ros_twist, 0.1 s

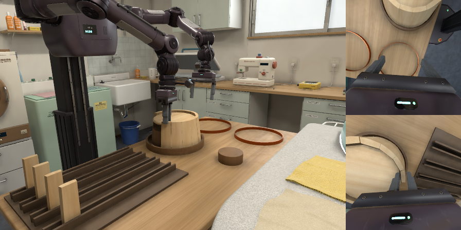R 478 26 137, 2 -10 -99, 28 -95 11, 19. L 450 357 171, 0 -21 -98, -100 -4 0, 100. Base. Camera 1026 -700 401, -56 79 -26, 82 57 -3

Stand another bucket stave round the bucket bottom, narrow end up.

right_twist: {linear: {x: -0.016, y: -0.025, z: 0.120}, angular: {x: 0.01, y: -0.04, z: -0.17}}
right_gripper: {position: 0.019}
left_twist: {linear: {x: 0.000, y: 0.000, z: 0.000}, angular: {x: 0.00, y: 0.00, z: 0.00}}
left_gripper: {position: 0.100}
cmd_vel: {linear: {x: 0.000, y: 0.000}, angular: {z: 0.00}}
